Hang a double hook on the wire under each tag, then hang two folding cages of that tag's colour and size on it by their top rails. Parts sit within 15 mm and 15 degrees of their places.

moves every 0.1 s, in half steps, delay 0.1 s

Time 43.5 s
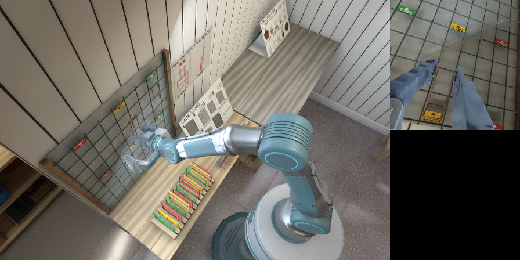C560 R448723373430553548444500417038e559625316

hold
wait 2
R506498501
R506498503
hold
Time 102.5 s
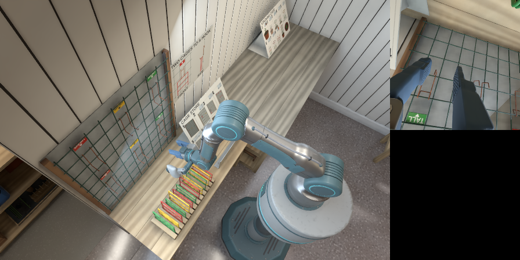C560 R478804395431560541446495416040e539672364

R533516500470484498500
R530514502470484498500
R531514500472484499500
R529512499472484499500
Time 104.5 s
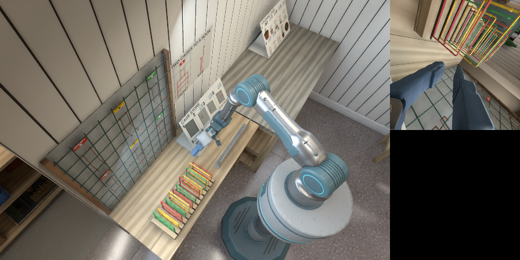C560 R509819396440551438487417445024e567699411

R535510496465482500500
R531510496465480500500
R527508495465482500500
R524508490468482498500
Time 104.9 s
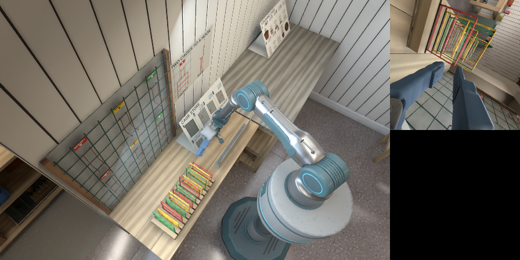C560 R516822396450534420492407465024e570716414

R519506487468482498500
R513502484470484498500
R505500483476488500500
R501498484484490501500
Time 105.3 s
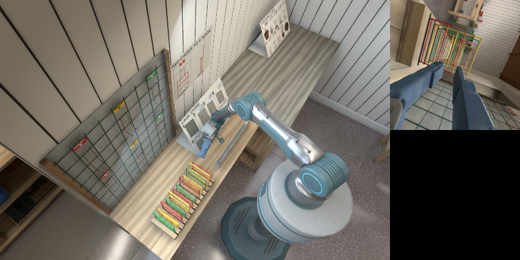C560 R519823394461516409493401486024e570732413

R498496487489494502500
hold
hold
hold
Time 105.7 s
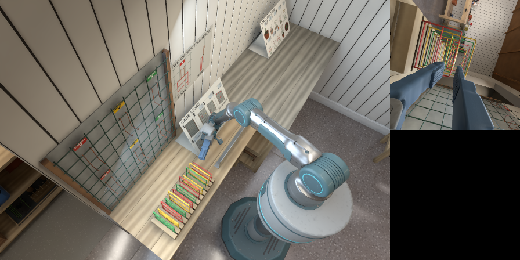C560 R519823393464510407494400492024e570736411

R500498498
hold
R499498496
hold
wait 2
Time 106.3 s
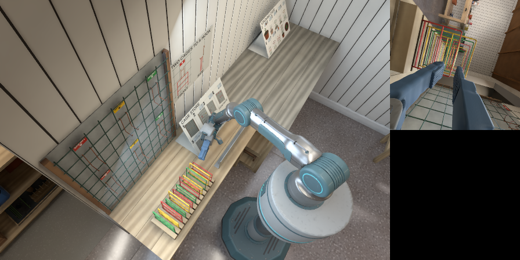C560 R518823392464510407494400492024e570736411

R490500478
R479502458
R473502448502500498500
R475502457
R478502463
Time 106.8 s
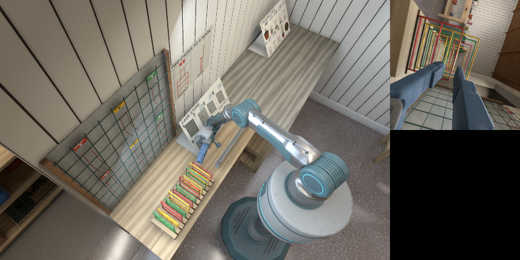C560 R514824385464511407494401491024e565733408

R481504468500500500476
R488504479
R498504491
hold
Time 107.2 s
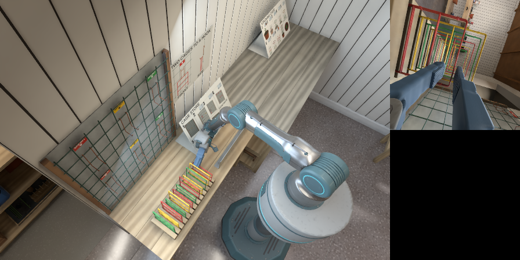C560 R511825380464511407494401491005e562734406

R502500498
hold
hold
R500496498
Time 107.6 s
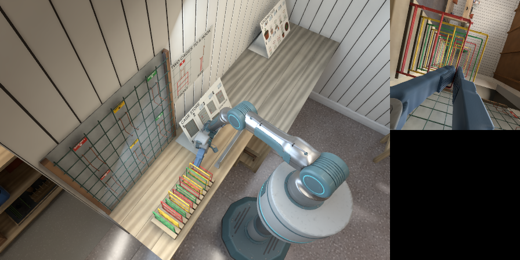C560 R511825380464510407494401491002e563735406

hold
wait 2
R502472498
R502444498
R500420498
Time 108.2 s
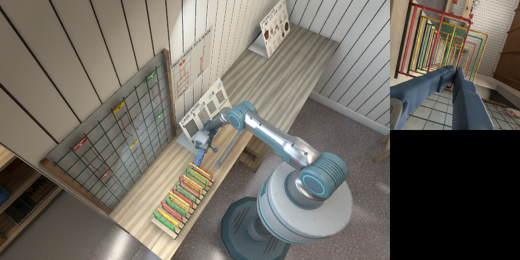C560 R511822380463510407494401491002e562729407

R502412498500500500500
R503404505500504500500
R508398512500508502500
R512390521498514502500
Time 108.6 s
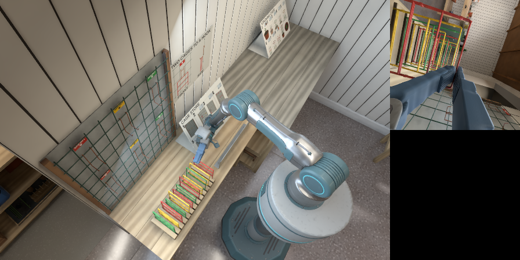C560 R511805381461511409494401491002e562709409

R514386525498518502500
R506384521500524502500
R492384513500528502500
R472388497499532504500
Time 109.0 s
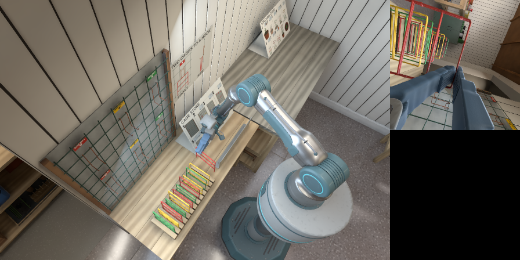C560 R513783386448510415494401492002e569686409

R454396483497536504500
R435412468497538504500
R424426458499540504500
R418438450499540504500
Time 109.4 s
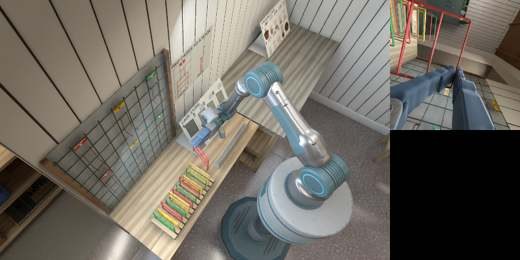C560 R502763382428508431494400494002e568667399

R416444450500538502500
R418448450500536502500
R422450451500536502500
R425454454499534504500
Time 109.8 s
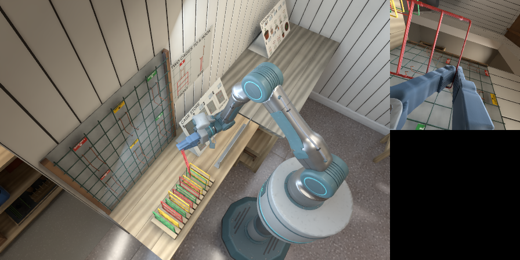C560 R486752373413507451494400496002e562656384

R427454456499534504500
R429454456500532502500
R431454457500532502500
R432456459500532502500
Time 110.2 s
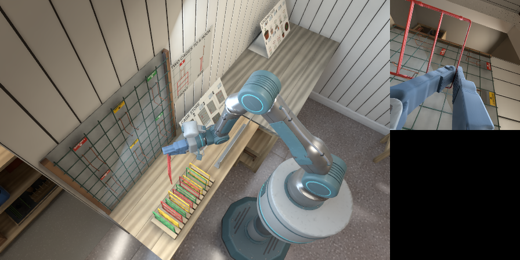C560 R471743364404505472495400497002e556648366

R432458459499532504500
R434456459499532504500
R434454459502532502500
R434454459500532502500
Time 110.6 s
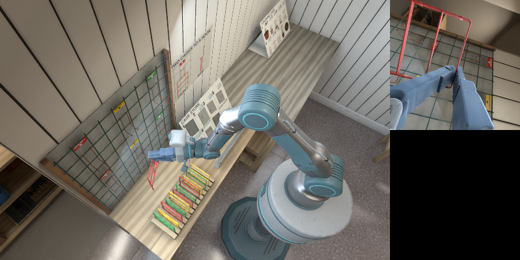C560 R457735356400503493497400499002e554644348

R434454459500532502500
R434456461499532504500
R436456462499532504500
R437462468500530502500
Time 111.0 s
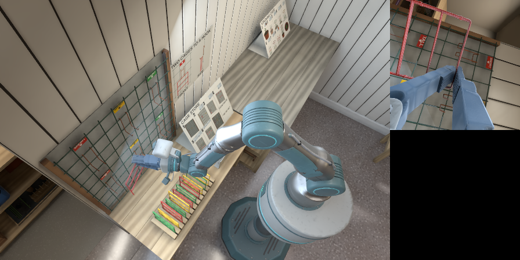C560 R443727348401502515498400499002e553642333

R437468476500530502500
R445480492500526502500
R457490504500520502500
R476494508500512502500
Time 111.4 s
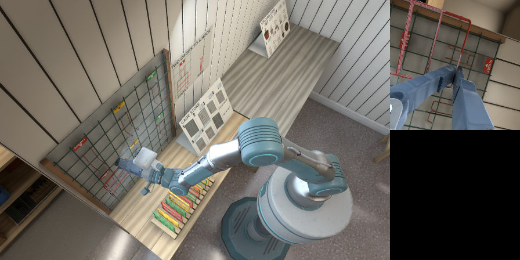C560 R431722344406501534499400500002e549646325

hold
hold
hold
hold
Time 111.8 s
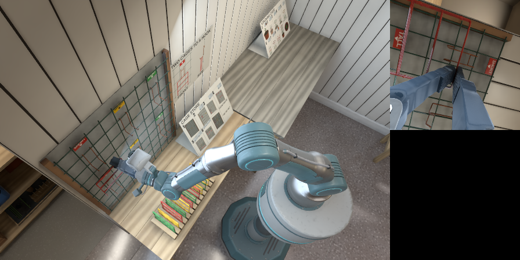C560 R429722345407500537500400500002e549647324

hold
hold
R505496505
hold
hold
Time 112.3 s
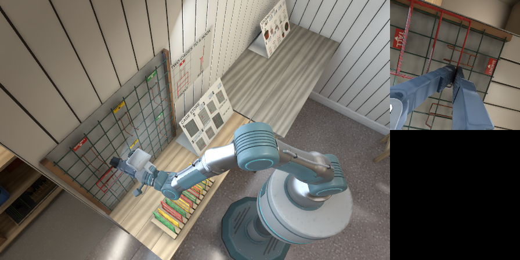C560 R429722346407500537500400500002e549647325

hold
hold
R488496512
R471496523
R459498533
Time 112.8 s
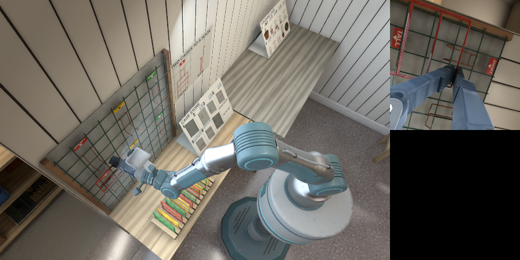C560 R426722348407500537500400500002e547648326

R459500533
R469506527
R479514516
R492520509
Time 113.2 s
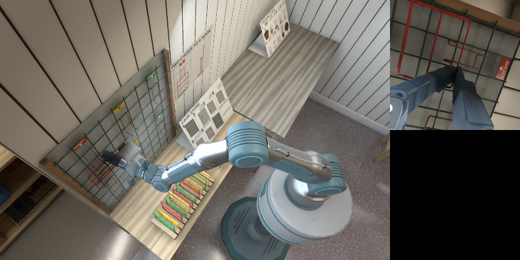C560 R418724353407500537500400500002e543653329

R499524504
R499518504
R495514505
R497504506
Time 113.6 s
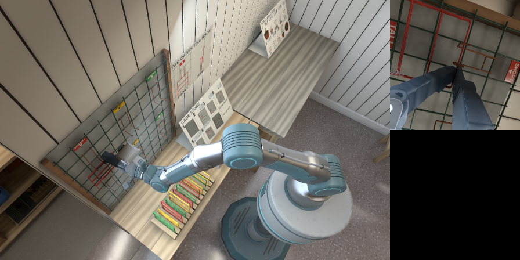C560 R417728354407500537500400500002e541657329

hold
hold
hold
hold
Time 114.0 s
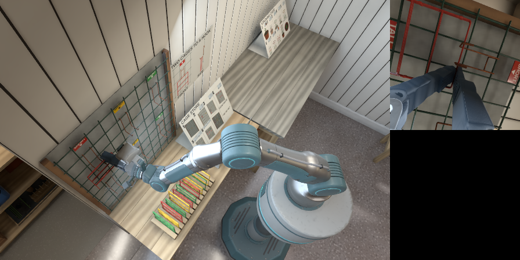C560 R417729354407500537500400500002e541657329

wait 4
R504496501500500500511
R504494501
R504492501
hold
R504494501
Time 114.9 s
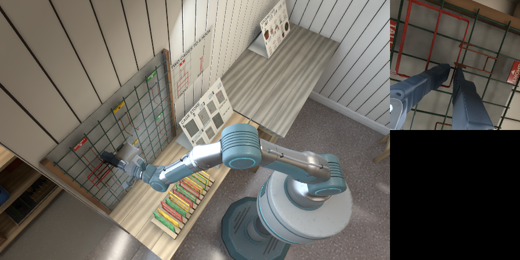C560 R417728354407500537500400500017e541657329

hold
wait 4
R525490486
R546482472
R567472457
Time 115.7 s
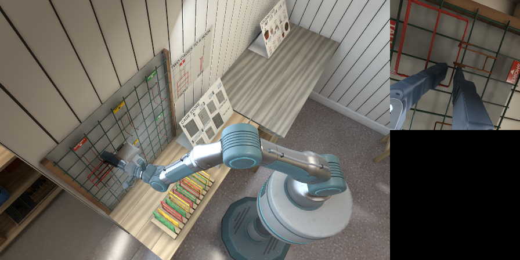C560 R419727353407500537499400500017e543654328

R575474457500498500507
R580494472500490500500
R580520496500480500500
R574542520500474498500
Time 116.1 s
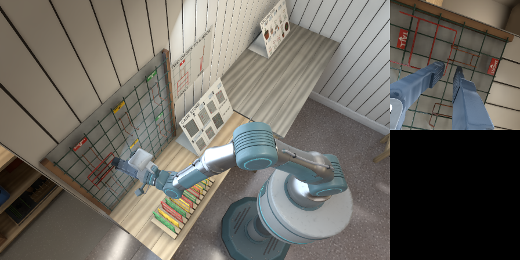C560 R434725345406500533499400499024e549646327

R565552532500470498500
R563556534500468498500
R563560534500468498500
R565560534498468498500
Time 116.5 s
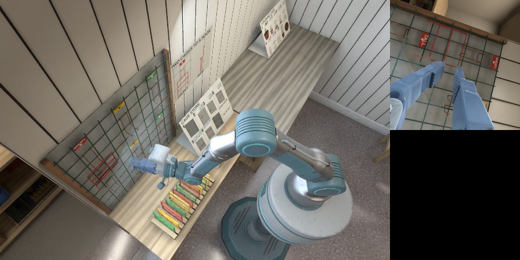C560 R446736351401502513498400499024e548648340

R564560536498468498500
R564558536500468498500
R564558536500468498500
R564560536500468498500
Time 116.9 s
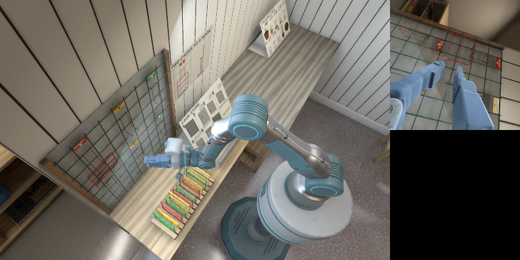C560 R459748358400504492497400498024e547655357

R566560537500466498500
R566560537500466498500
R568560537500466498500
R570562537500466498500
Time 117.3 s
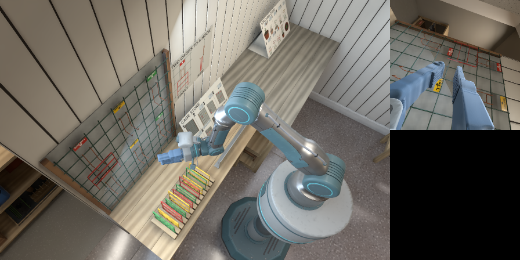C560 R471760365405505471495400497024e550665377

R572564538500464498500
R574566540500464498500
R574568540500464498500
R576570540501462496500
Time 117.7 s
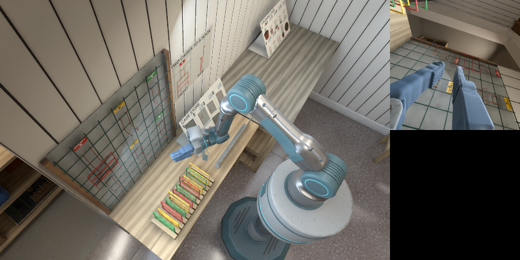C560 R485773373414506449495400496024e556678395

R578572541501462496500
R579572543501462496500
R578572541500462498500
R573572536501460496500
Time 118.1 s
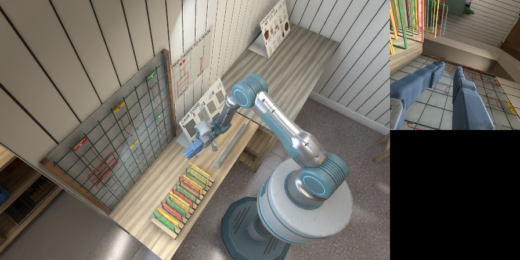C560 R501788382430508429494400495024e564694408

R568574529501460496500
R554572518503462496500
R537568507502466498500
R518556493502472498500
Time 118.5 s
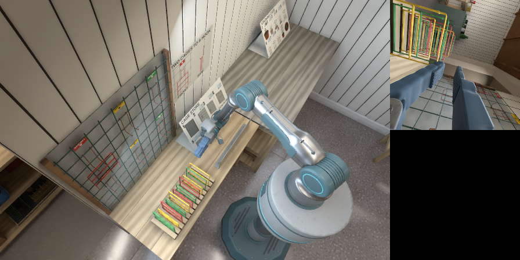C560 R513803388452510413494400493024e567712412

R505540487500478498500
R500520488
hold
R503498496502500500500
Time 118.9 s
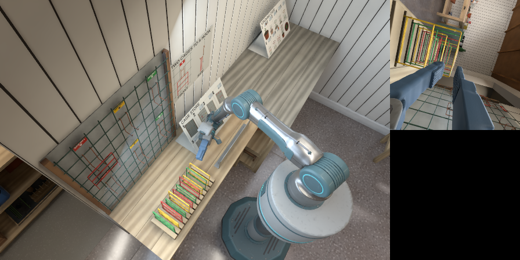C560 R515811386464510407494401492024e565720411

hold
hold
R489498484
R481498468
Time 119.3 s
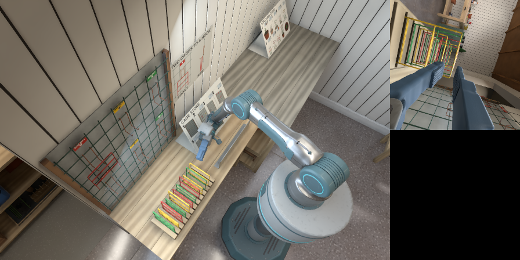C560 R515811386464510407494401491024e564720410

R477500459
R479500461
R480500468
R483500470
